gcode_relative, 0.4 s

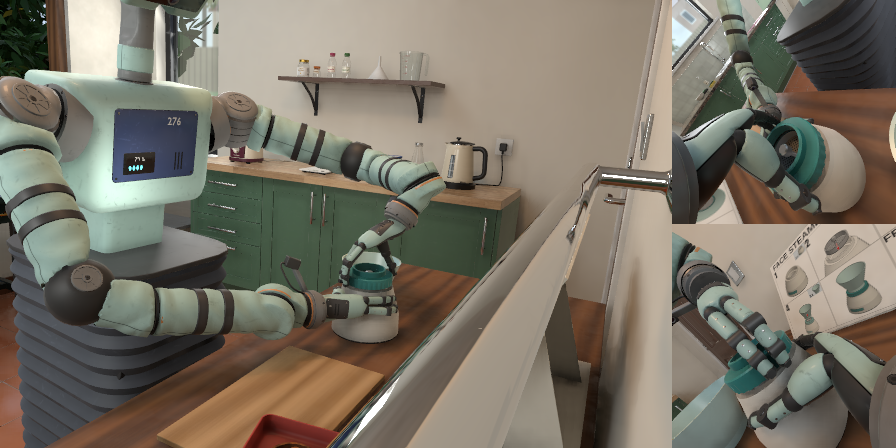R 477 166 72, -16 98 -12, 99 16 -1, 81, tips 14 -12 102, 18 95 100, 4 100 98. L 478 175 106, -1 1 -100, 41 91 0, 81, tips 13 18 100, 18 -97 100, 3 -97 101. Base. Camera 920 -657 417, -52 83 -22, 84 54 6

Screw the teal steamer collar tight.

T2 G91 G1 X0.4 Y1.3 Z-0.4 A0.2 B-0.2 C47.7 S80.6
T2 M100 (thumb) 0.2 -1.1 0.1
